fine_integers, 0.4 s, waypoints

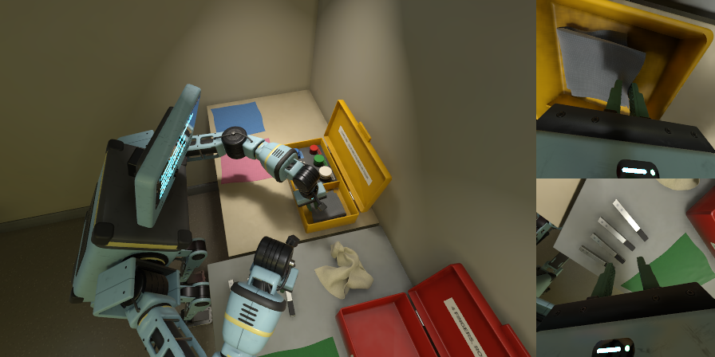R 436 -318 1003, 0 1 -100, 82 -57 -1, 40. L 666 -13 835, 21 0 -98, -98 -2 -21, 14. Base. Camera 389 -547 1793, 11 59 -80, 97 -22 -3
43641,-31809,100292,-27774,-14452,-18,3971,66590,-1295,83544,-21288,20862,-2244,1430,0,0,0

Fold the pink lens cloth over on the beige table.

43731,-31795,100314,-27772,-14450,-20,3971,65320,-1137,84062,-21930,21478,-1065,1930,-21,-5,0
